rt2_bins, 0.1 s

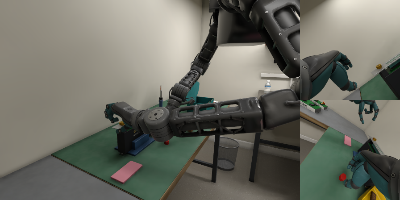R 289 8 54, 0 0 -100, 59 81 0, 36, tips 15 22 124, 24 72 125, 6 72 125, -10 40 66. L 427 272 197, 69 -28 -66, -61 26 -75, 50, tips 15 -14 124, 24 -79 125, 6 -79 125, -10 -40 66. Base. Camera 125 817 432, 28 -93 -24, -96 -29 -1

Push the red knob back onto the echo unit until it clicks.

0 127 129 126 128 128 128 159 128 128 128 128 128 128 128 128 128 128 128 128 128 128 128 128 128 128 124 128 128 128 128 128 128 128 128 128 128 128 128 128 128 128
